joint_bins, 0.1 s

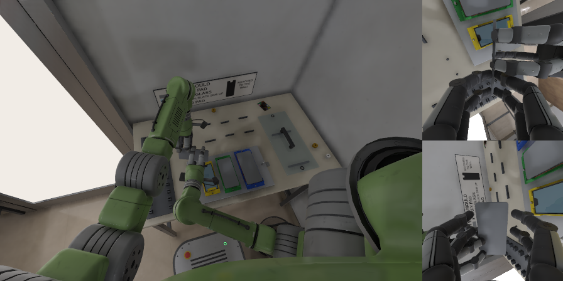R joints -55 -33 39 83 86 90 59, 453 -59 140, 87 -31 -38, -35 13 -93, 66, tips 18 -41 146, 18 41 146, -18 41 147, -18 -41 147. L joints -26 25 49 19 120 150 124, 492 -10 162, -34 13 -93, -88 32 36, 0, tips 18 7 144, 18 -6 144, -18 -6 144, -18 7 144. Torso joints 822. Base. Head -15 58. Camera 100 -19 829, 51 -14 -85, -26 -97 0

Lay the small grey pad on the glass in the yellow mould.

129 128 128 128 129 126 128 124 128 127 128 128 132 128 128 131 128 128 125 128 128 128 128 128 128 128 128 0 128 128 128 128 128 128 128 128 128 128 128 128 128 128 128 128 128 128
